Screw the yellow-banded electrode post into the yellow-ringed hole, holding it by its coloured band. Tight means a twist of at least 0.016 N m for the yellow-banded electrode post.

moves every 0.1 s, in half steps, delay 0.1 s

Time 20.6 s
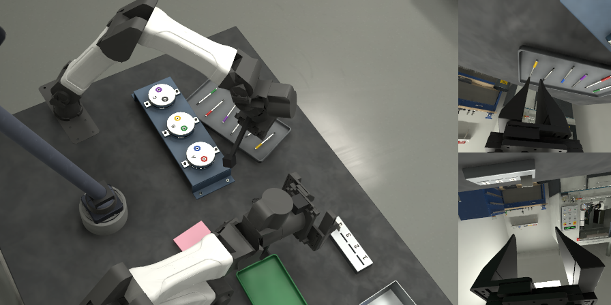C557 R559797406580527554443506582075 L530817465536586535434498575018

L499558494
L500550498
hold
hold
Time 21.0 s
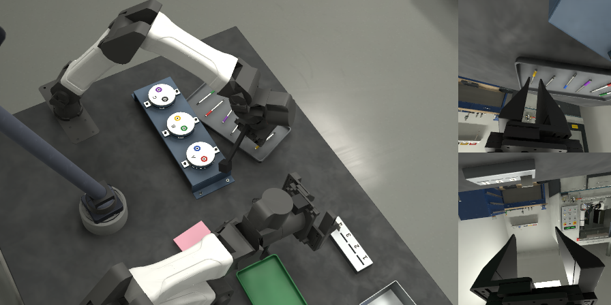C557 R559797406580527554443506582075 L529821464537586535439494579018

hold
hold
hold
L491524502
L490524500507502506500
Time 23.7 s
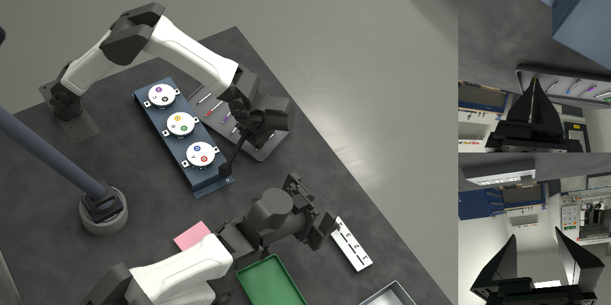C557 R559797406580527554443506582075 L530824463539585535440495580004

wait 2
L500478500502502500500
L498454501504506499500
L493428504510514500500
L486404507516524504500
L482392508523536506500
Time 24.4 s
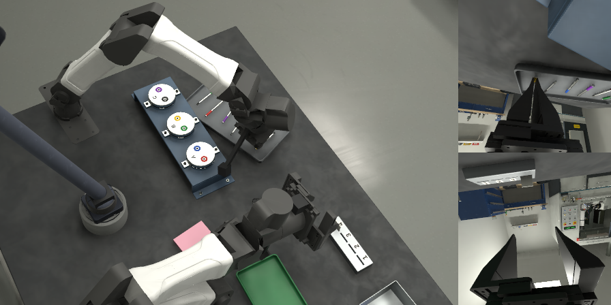C557 R559797406580527554443506582075 L530823464538586535440493580004

L475386508529544509500
L467398510532552512500
L457418514537554517500
L455438518538556522500
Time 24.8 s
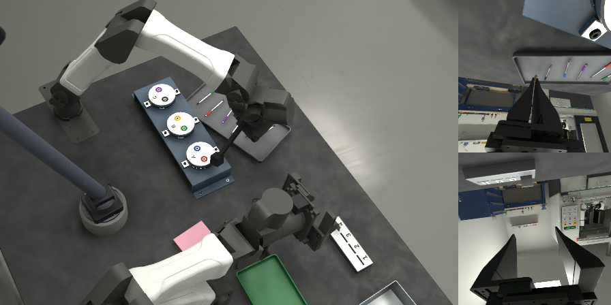C557 R559797406580527554443506582075 L528814464540584536452485587004

L454448520539556524500
L456452520541556524500
L456454518541556524500
L456454518541556524500
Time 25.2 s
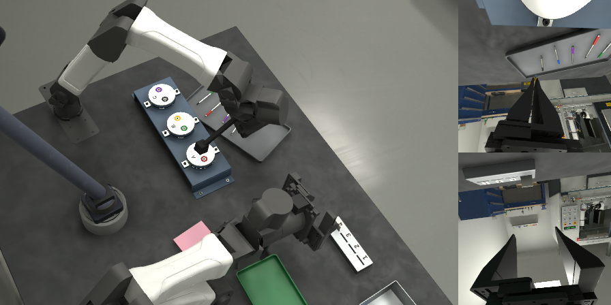C557 R559797406580527554443506582075 L524808465541582539474470592004

L459452517540556522500
L466452514539556518500
L472450512538556513500
L473452510538556513500
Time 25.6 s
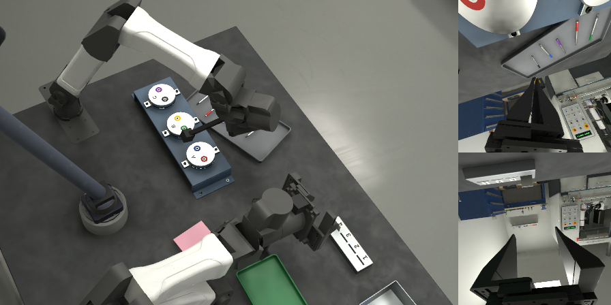C557 R559797406580527554443506582075 L519805466542580541498455589004

L473454508538556513500
L475456508540554514500
L473458510540554514500
L470460511542554514500
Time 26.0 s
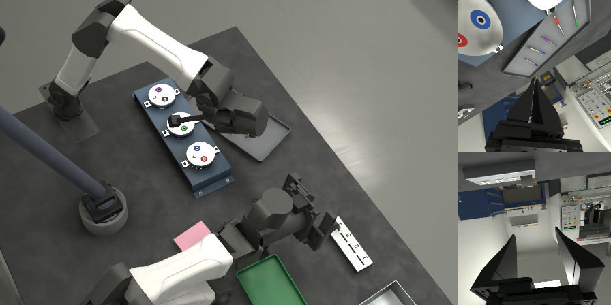C557 R559797406580527554443506582075 L515801466546578543521444580004

L470460511541552516500
L469460509541552516500
L471460507541552516500
L469464507542552514500
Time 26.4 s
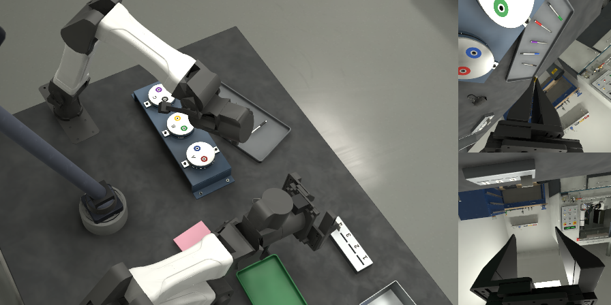C557 R559797406580527554443506582075 L511799467548575545539436566004

L467466508542552514500
L467466510542550514500
L469466511542550514500
L471466509542550514500
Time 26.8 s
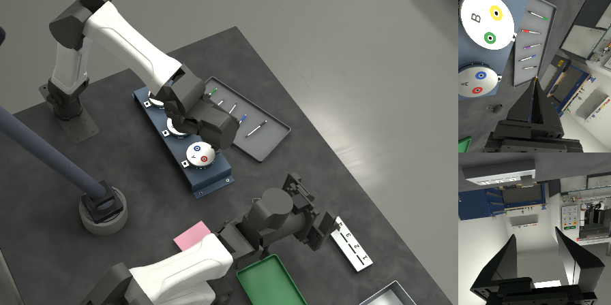C557 R559797406580527554443506582075 L505796468552572546559431542004

L471468509544550515500
L471470509544550515500
L471472509546548515500
L471474509546548515500
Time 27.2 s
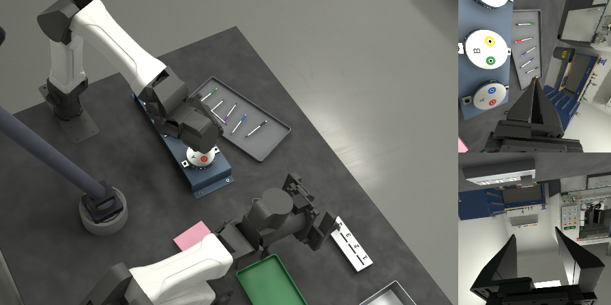C557 R559797406580527554443506582075 L500794469555569547571431517004

L471474509546548515500
L471476507546548515500
L471476507546546515500
L472476506546546515500
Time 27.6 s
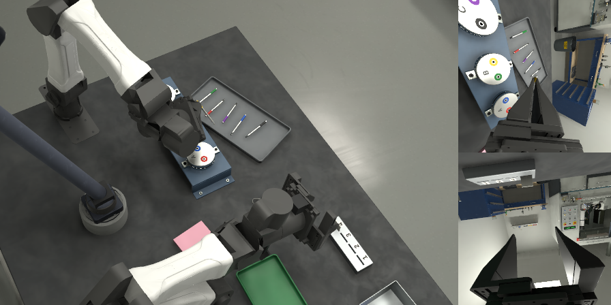C557 R559797406580527554443506582075 L496793470559566547577437491004

L474478506548546516500
L474480506548546516500
L476482506548546516500
L478484505548544514500
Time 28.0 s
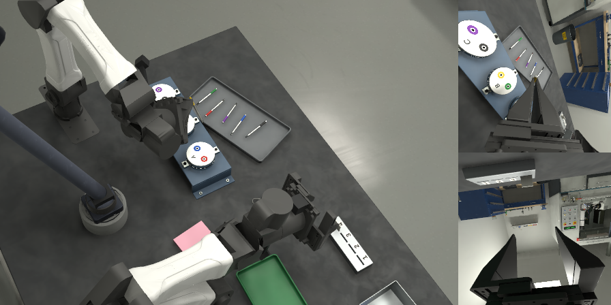C557 R559797406580527554443506582075 L491792470563562547578448466004

L478486505550544514500
L481488504550544514500
L481490504550544514500
L481490504550544514500
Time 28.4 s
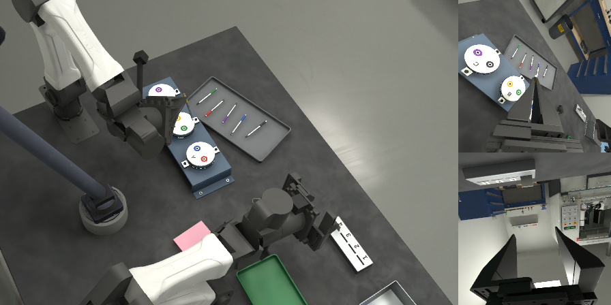C557 R559797406580527554443506582075 L488792471566559547573463443004

L483490502550542514500
L484492500552542515500
L485494501552542513500
L487496501551540512500
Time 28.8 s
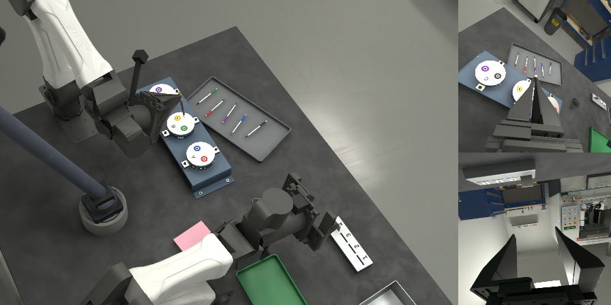C557 R559797406580527554443506582075 L485792472570555546564481426004

L490498500547536511500
L494498499539530507500
L497500497530522503500
hold
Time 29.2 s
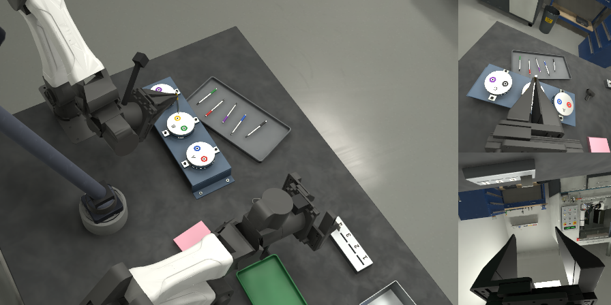C557 R559797406580527554443506582075 L483793473573551545552500415004

hold
hold
hold
hold
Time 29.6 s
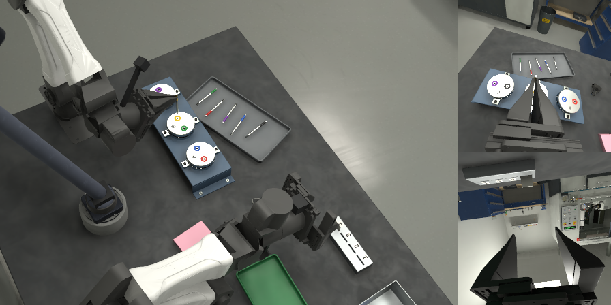C557 R559797406580527554443506582075 L483794473574549545548508412004

hold
L499502498505502497500
L499510498504500499500
L499514496506500499500
L499518496
L499518496506500499500
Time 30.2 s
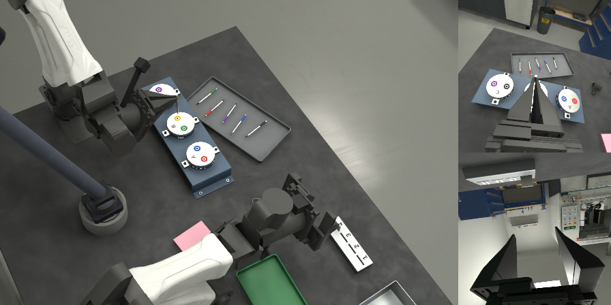C557 R559797406580527554443506582075 L483794472574549545547509412004

L499514496504500499500
L500510498
hold
L500506500
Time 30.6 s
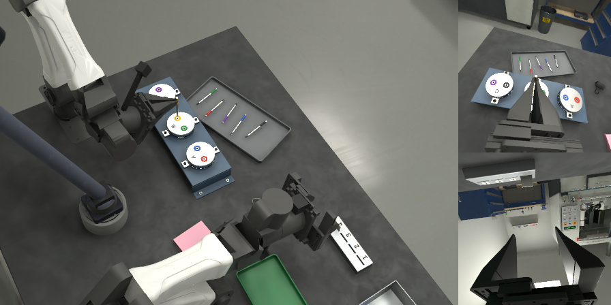C557 R559797406580527554443506582075 L483796472574549546547511412004

hold
hold
L496516501501500502500
L494526501499498506500
L494528501
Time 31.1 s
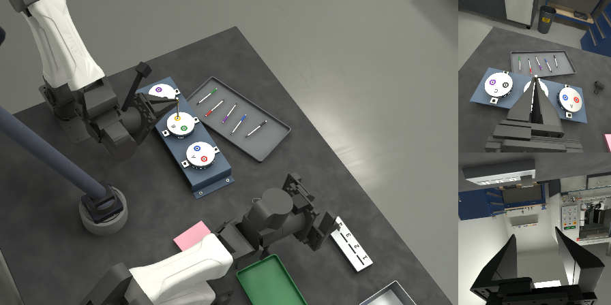C557 R559797406580527554443506582075 L483796471574549546547511412004

hold
hold
hold
hold
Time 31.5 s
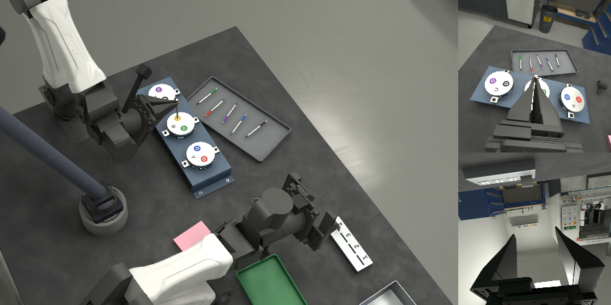C557 R559797406580527554443506582075 L483798471573550546548511413004

L494518499
L494520499497498503500
hold
L496520499
hold
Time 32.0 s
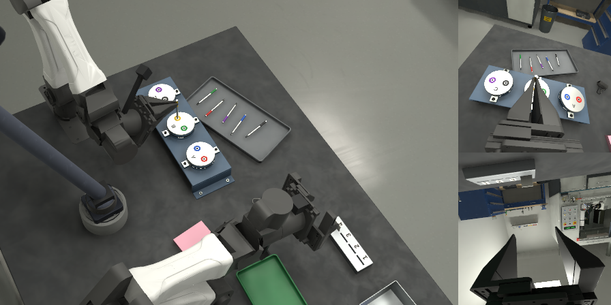C557 R559797406580527554443506582075 L483798471573550546548511413004

hold
L496518501499500506500
hold
hold
L494518501499500506534
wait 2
L496516501
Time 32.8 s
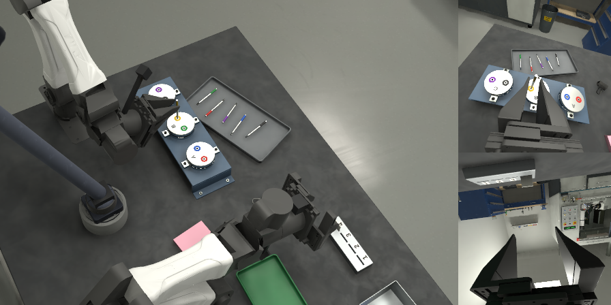C557 R559797406580527554443506582075 L483799471573550546548510413031

L496512501
L498500501490494506500
L502484500483488510500
L501476502473482516500
L504468499464476522500
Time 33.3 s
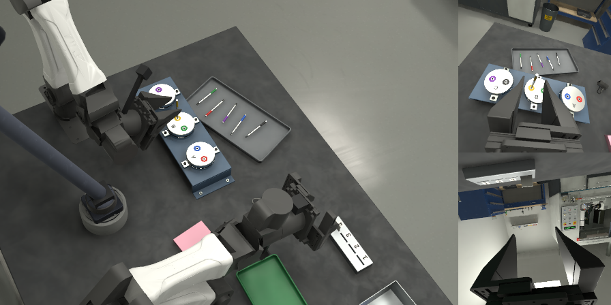C557 R559797406580527554443506582075 L482799472572552547549510413038

L502474500460472529500
L497486505460470538500
L490496508459470542500
L486502509459470543500
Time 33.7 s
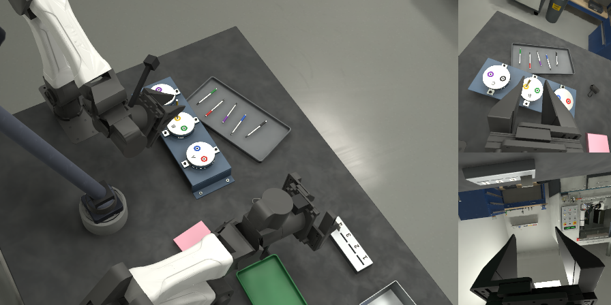C557 R559797406580527554443506582075 L485795471565561545555503417038

L484504506458470545500
L485506504458472545500
L485508503458472545500
L485510501456472545500
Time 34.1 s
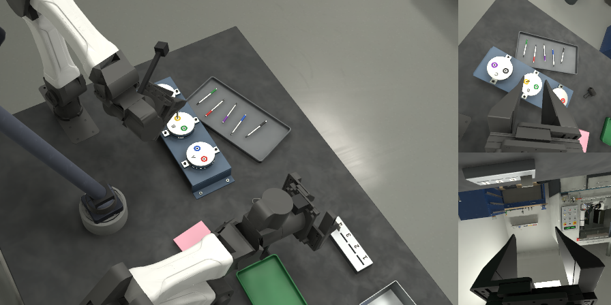C557 R559797406580527554443506582075 L485792472548579539566497425038

L486512499456474545500
L486512497456476545500
L487512495456478545500
L485512494457478543500
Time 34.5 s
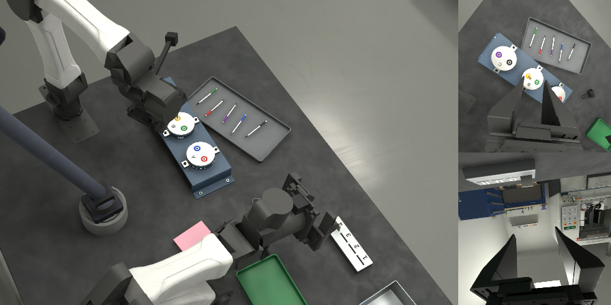C557 R559797406580527554443506582075 L485792473531591529576495435038

L485514492455478543500
L485514492455478541500
L488514491460482538500
L488512489466478531500
